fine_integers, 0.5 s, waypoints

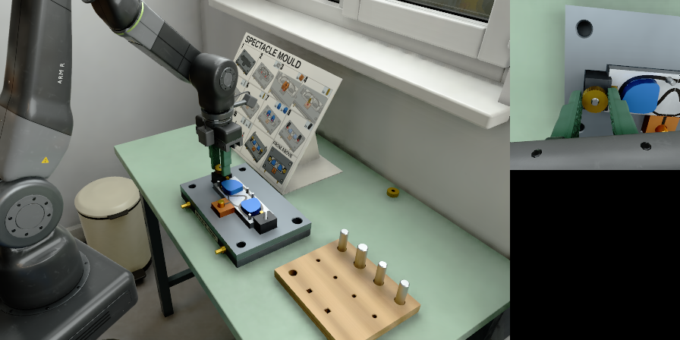R 470 -101 68, 0 0 -100, -24 -97 0, 28. Camera -166 -630 611, 69 47 -56, 56 -83 0
47008,-10148,6834,31145,-3821,49,2773

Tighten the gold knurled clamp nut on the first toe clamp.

46963,-10141,6769,24285,-19842,-8,0
